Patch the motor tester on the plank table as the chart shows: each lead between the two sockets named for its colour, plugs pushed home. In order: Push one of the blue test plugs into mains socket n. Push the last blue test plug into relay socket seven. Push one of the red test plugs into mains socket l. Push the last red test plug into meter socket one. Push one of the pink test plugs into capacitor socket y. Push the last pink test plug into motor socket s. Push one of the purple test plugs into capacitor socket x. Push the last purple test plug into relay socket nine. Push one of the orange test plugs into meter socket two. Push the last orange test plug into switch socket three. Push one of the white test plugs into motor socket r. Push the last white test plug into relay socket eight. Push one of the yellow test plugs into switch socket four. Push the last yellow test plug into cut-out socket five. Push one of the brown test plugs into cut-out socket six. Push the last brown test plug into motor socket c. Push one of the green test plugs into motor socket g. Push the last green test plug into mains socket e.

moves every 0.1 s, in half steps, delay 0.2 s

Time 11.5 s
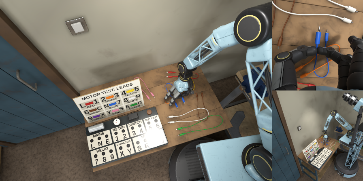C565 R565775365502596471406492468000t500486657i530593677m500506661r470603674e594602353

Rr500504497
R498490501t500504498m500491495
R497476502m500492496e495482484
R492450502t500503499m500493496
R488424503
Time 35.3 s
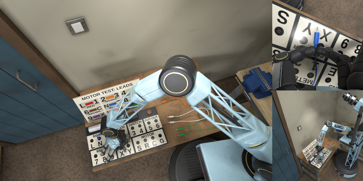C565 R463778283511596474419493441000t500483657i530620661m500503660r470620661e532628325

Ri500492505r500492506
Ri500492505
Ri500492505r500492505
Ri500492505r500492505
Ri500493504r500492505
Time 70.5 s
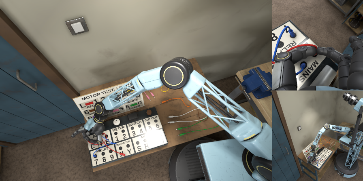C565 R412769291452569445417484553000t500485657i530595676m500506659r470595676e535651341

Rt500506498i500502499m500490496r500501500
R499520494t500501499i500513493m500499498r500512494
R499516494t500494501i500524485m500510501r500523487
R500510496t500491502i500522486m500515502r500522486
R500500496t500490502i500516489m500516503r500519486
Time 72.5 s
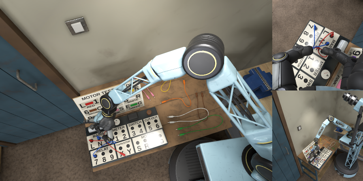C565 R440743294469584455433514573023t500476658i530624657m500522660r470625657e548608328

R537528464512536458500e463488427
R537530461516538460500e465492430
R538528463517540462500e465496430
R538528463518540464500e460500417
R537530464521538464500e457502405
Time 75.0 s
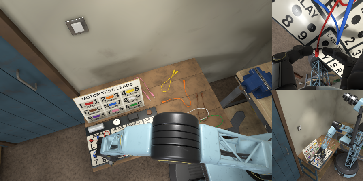C565 R460774275506600500544497590022t500476658i530624657m500522660r470625657e521609269

R500500500501500502500t500504500m500495500
Rm500495500
Rt500504500m500495500
Rt500504500m500495500
Rt500504500m500495500
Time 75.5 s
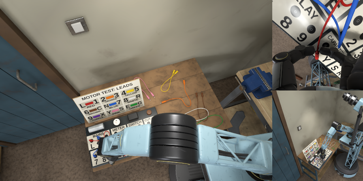C565 R460775275505600500544497590010t500481658i530624657m500514660r470625657e520609268

Rt500504500m500495500
Rt500505500m500496500
Rt500505499m500495500
R500496500t500505499m500495500
R500492500t500506499
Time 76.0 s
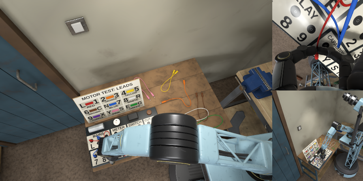C565 R460775275505600501544497590000t500486659i530624657m500508660r470625657e520609268

R500484500t500505497i500499501m500493496r500498501
R502468499t500511493i500493506m500485490r500493506
R502450499t500513491m500480486r500493506
R503436501t500510494i500492506m500485491r500492506
R501436502t500508494i500492506m500487492r500492506
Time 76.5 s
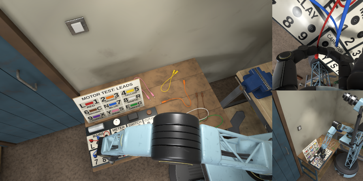C565 R459771275505600501544497590000t500488660i530623658m500508662r470622659e522607268

R498452501i500492506r500492506
R500472500i500492505r500492505
Rt500509494i500492505r500492505
Ri500492505m500486491r500492505
Ri500492505r500492505
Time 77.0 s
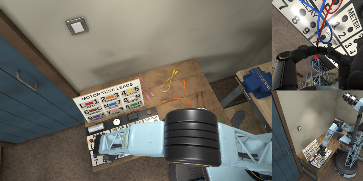C565 R459758275504600501544498590000t500488660i530611668m500507662r470611668e529598267

Rt500510494i500492505m500485491r500492504
Rt500510493i500494503r500493504
R500498500r500494503
R499474505497490507500t500509494m500487492
R496444512493476516500i500498501
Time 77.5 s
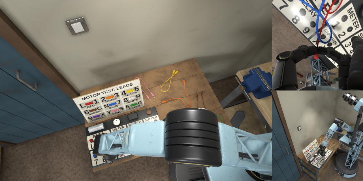C565 R460757275505600501544497590000t500488660i530599675m500507662r470599674e529598267

R495434515491470524500i500497501
R493446516492468526500r500499500
R492456514492468526500m500486491
R493464516493468527500
R494482517495470526500
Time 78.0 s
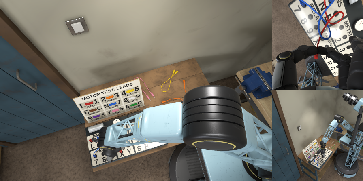C565 R458746278490599495524507597000t500488660i530595676m500507662r470595676e539588277

R495500515498472524500m500487492
R492508514498472524500
R494506513498472527500
R494508517499472529500
R492512519502470531500
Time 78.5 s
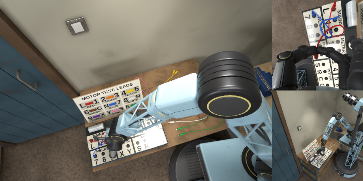C565 R455742281469594487493512599000t500488660i530594676m500507662r470594676e548586296

R491516517503470533500
R492516519503468536500
R492518521508466540500
R491520524511466545500
R490526522512468547500
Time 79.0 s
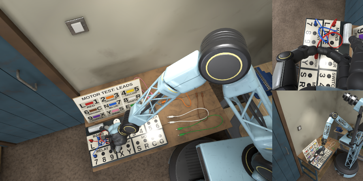C565 R453745286449583477463502593000t500488660i530594676m500507662r470594676e556595322

R491536528511472545500
R496544528510478536500
R502550527506488522500
R504550523502494511500
R503540517
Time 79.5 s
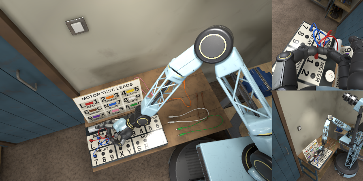C565 R450752292428562469443473578000t500488660i530594676m500507662r470594676e563619350

R503524512
R502510503
hold
hold
hold
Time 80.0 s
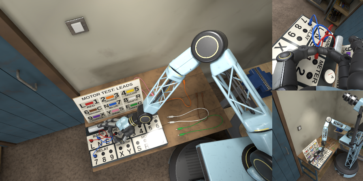C565 R450760296426559467442469576000t500488660i530594676m500507662r470594676e565631358

R503504501
R502510503
R503518505
R504524507
R501522506
R499518505e494514501
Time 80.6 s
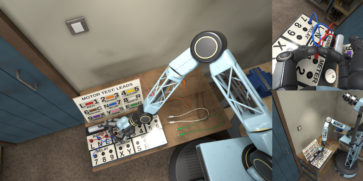C565 R451763297426559467442469576000t500488660i530594676m500507662r470594676e565633358

R499514505e496510500
R500510507e500510504
R504506514
R508504521
R510504524
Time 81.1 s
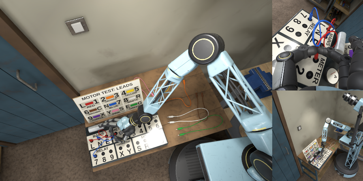C565 R450767298426559467442469576000t500488660i530594676m500508662r470594676e565637360

R509508523
R505514516500500500500t500508495
R502514508
hold
hold
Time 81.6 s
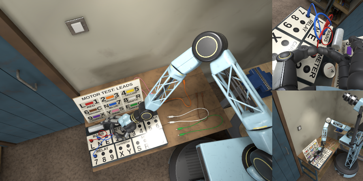C565 R452767303426559467442469576000t500488660i530594676m500508661r470594676e569639363

hold
R501504502
hold
hold
R500508500
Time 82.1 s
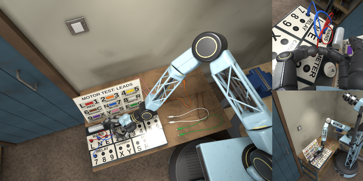C565 R452768303426558467443469576000t500488660i530594676m500508661r470594676e569640363

R499514498
R499524498
R498532497m500487493
R500532496
R500532496t500506497i500501500m500488496r500501500
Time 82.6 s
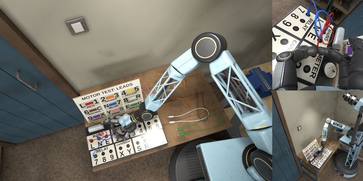C565 R452769303425558467443469576000t500488658i530594676m500509660r470594676e569641363

Rt500504498i500506497m500490498r500505498
Rt500504499i500509495r500509495
Ri500511494r500511494
Ri500509495r500510495
hold
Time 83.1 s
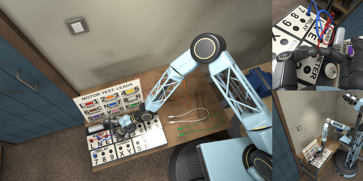C565 R452769302425558468443468576000t500489657i530601673m500511658r470600674e567641363

R500530496i500504498r500504498
hold
R499530494i500502499r500502498
hold
R498530492
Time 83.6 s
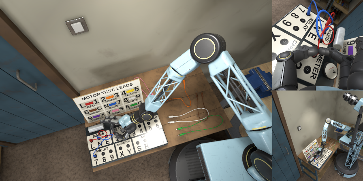C565 R452769302425558468443468576000t500490657i530609669m500511658r470609669e567640362

R498532489
hold
hold
hold
R498528492t500501500i500502498m500490500r500501499
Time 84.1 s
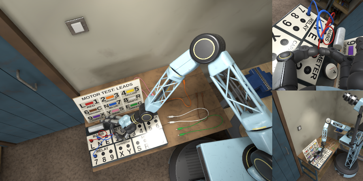C565 R452770302425558468443468576000t500490657i530609669m500512658r470611667e566640362

R498526492t500495501i500508495m500498501r500506496
R498520492t500488502i500513490m500507502r500511492
R499512491t500486501i500513490m500510502r500513490
R500500493t500488502i500506495m500510504
R501484495t500494500i500505496m500508503
R516472504i500503497m500503501
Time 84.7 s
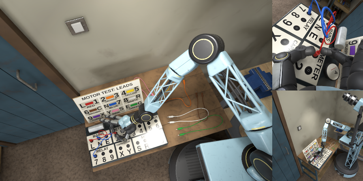C565 R452771301426559468442469576016t500480658i530620661m500519659r470622659e566640362

R533468513m500499500
R559460516m500498499
R578454514i500504497e571450513
R592452510498500497500e581444510
R602454507494502494500i500503497e590444509
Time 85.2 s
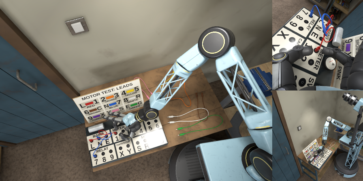C565 R461762303426559468443469576023t500476658i530622660m500522660r470625657e574634363

R612458505491506489500i500501499e597444507
R619462501488510484500
R621466500485514479500
R620470502481516472500
R612474512478522467500
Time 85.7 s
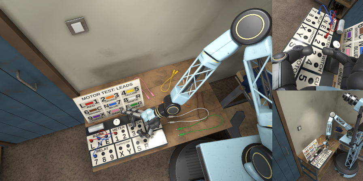C565 R491750304429563469446480581023t500476658i530625656m500522660r470625657e598616363

R602478523476528461500
R588484534473534455500
R577488547472540449500
R566492560473548444500
R555496565476554440500
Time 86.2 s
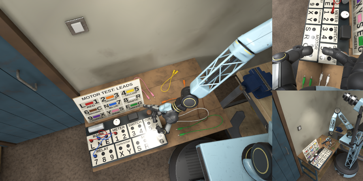C565 R519744310446578470469515594023t500476658i530625657m500522660r470625657e624602358

R548498569479558438500e448434436
R545500575485558439500e429442435
R538504575492556444500e415456444
R525510573497552448500e410474458
R516520577500548453500e410500482
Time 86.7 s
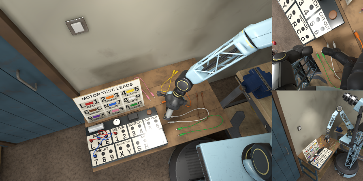C565 R535744329478593472533534588023t500476658i530625657m500522660r470625657e619586343

R506530585502546457500e410520498
R493542590505542462500e404538511
R481554593507536465500e403554521
R470564597508530470500e405570531
R459572599509526476500e408584537
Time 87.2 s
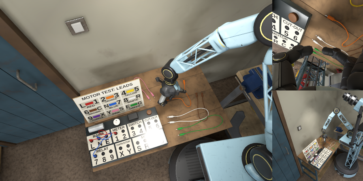C565 R538752351504597475577513563023t500476658i530625657m500522660r470625657e597588341

R449576594509522480500
R442578582509518483500
R433566547505512490500
R431550509
R451528492504500500500
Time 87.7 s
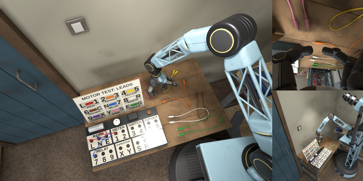C565 R526772375518596477589494545023t500476658i530625657m500522660r470625657e574611351

hold
R496500500
hold
hold
R500500500
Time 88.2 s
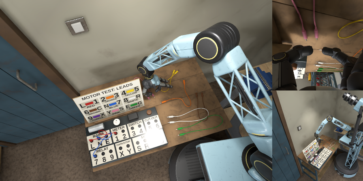C565 R518777374519596478589492544023t500476658i530625657m500522660r470625657e565619351

R499502503
R496510509
R490522518
R481538530500502500500e490550522
R476550538
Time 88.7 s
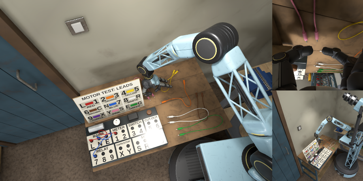C565 R517778376519596479589492544023t500476658i530625657m500522660r470625657e565620351

R480552533
R486546520
R493538509
R499526503
R501512502
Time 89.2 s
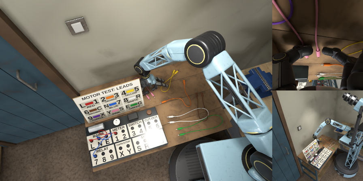C565 R513791383519596478590492544023t500476658i530625657m500522660r470625657e561634356

Rt500501501m500497500
Rt500503502m500495500
hold
Rm500495500
R505508501t500502501m500495500
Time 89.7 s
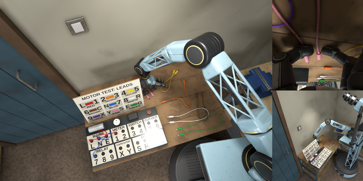C565 R512792383518596478590493544017t500478656i530625657m500519660r470625657e561636357

Rt500502501m500495500
Rt500503501m500495500
Rm500495500
Rt500503501m500495500
Rt500503501m500495500
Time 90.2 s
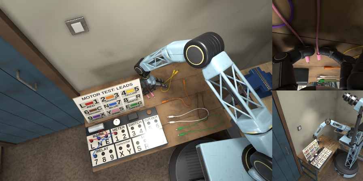C565 R512792383518596479590493544008t500481656i530625657m500512660r470625657e561636357

Rt500503501m500495500
Rt500503502m500495501
Rt500503502
Rt500504501m500496500
Rt500501500m500497498
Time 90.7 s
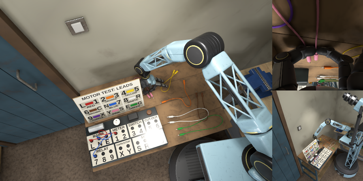C565 R512792384518596479590493544000t500484657i530625657m500506660r470625657e561636357

Rt500506497i500495504m500489493r500495504
Rt500510494i500493506m500482488r500493506
Rt500512494i500493506m500479486r500493506
Ri500492506r500492506
Ri500492506r500492506
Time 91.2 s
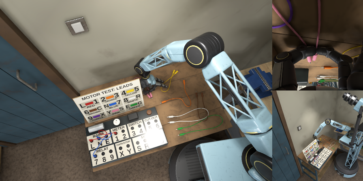C565 R512792384518596479590493544000t500485656i530620661m500505660r470620661e561636357

Ri500492506r500492506
Rt500512494i500492506r500492505
Rr500492505
Ri500492506r500492505
Rr500492505
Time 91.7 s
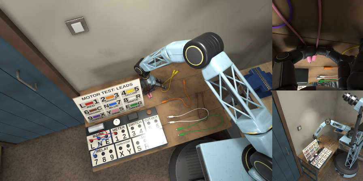C565 R512792384519596479590492543000t500485656i530617663m500504660r470609669e560636356

Rr500492504
hold
Ri500492506
R503504498r500496501
R503498498r500497501
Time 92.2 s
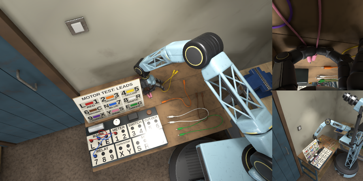C565 R512792384519596480590492544000t500485656i530616664m500504660r470598675e560636356

R503486498
R501466497
R502448499t500510495i500496503m500483489r500499501
R500436500t500507497i500497502m500488493r500498501e523458496
R500440500t500506498i500498501m500489494
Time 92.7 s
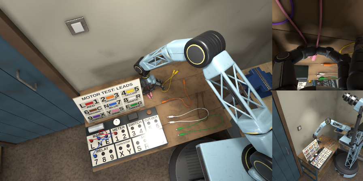C565 R512787383519596479590492544000t500486657i530609670m500505660r470594676e561633355

R500456500r500499500
R499476498i500501499r500501500
R500490500
Ri500505497
hold
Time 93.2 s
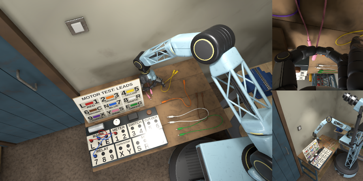C565 R512775383518596479590492544000t500485658i530602674m500505661r470594677e565624353

hold
hold
hold
R500502500
hold
hold
